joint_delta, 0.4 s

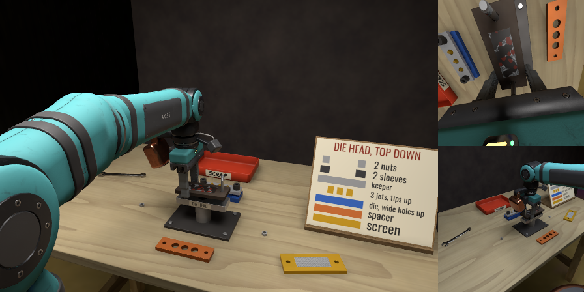R joints 20 -14 113 -2 81 -84, 486 -163 101, -1 -3 -100, -90 43 0, 54. Base. Camera -254 -149 519, 92 -11 -38, -12 -99 0

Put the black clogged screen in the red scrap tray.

R495501485490518506490 B500500500
